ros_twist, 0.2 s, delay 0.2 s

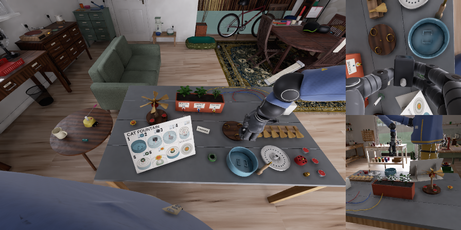R 690 -75 1100, 27 7 -96, -91 -31 -28, 31, tips 0 -27 176, 15 26 178, -15 26 178. Base. Camera 125 35 1714, 56 35 -75, 52 -86 -1

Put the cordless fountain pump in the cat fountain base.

twist: {linear: {x: 0.004, y: -0.128, z: -0.177}, angular: {x: -0.13, y: 0.40, z: 0.04}}
gripper: {position: 0.016}
thumb: {thumb_x: 0.000, thumb_y: 0.000, thumb_z: 0.000}
index: {index_x: 0.000, index_y: 0.000, index_z: 0.000}
middle: {middle_x: 0.000, middle_y: 0.000, middle_z: 0.000}
cmd_vel: {linear: {x: 0.000, y: 0.000}, angular: {z: 0.00}}
